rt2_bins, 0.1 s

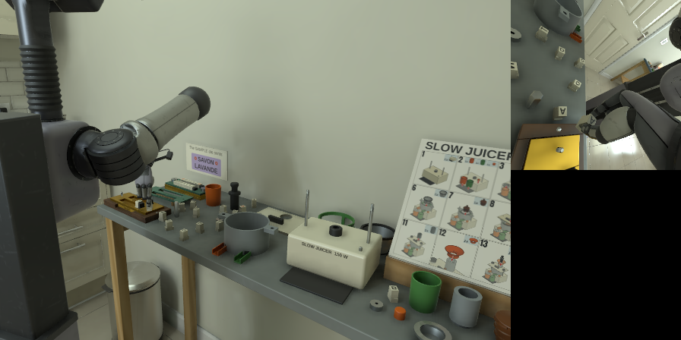R 361 -23 909, 5 2 -100, -86 -51 -6, 6, tips 13 25 104, 13 51 105, 6 37 54, -8 34 49. Base. Camera -548 -673 1331, 91 30 -28, 32 -95 2

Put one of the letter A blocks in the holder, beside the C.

0 134 139 131 129 125 103 255 128 128 128 128 128 128 128 128 128 128 128 128 128 128 128
